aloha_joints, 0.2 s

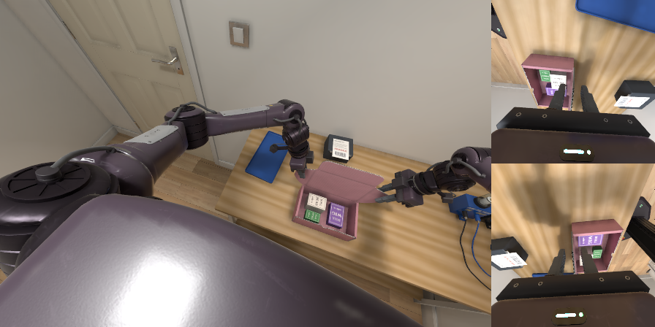R joints 78 39 -106 53 -62 26 11, 570 -288 175, -5 34 -94, -99 -12 1, 30. L joints 60 19 -74 68 -66 -14 44, 538 -7 175, 4 -36 -93, 99 13 0, 30. Torso joints 868. Head 27 58. Camera 119 30 814, 46 24 -85, 46 -89 0
[1.039, 0.323, -1.295, 1.179, -1.148, -0.241, 0.774, 0.27, 1.368, 0.673, -1.853, 0.930, -1.083, 0.451, 0.198, 0.27, 0.868, 0.479, 1.016]

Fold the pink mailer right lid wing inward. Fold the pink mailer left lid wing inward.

[1.039, 0.322, -1.295, 1.177, -1.150, -0.241, 0.775, 0.00, 1.367, 0.669, -1.854, 0.922, -1.084, 0.456, 0.195, 0.00, 0.868, 0.479, 1.016]
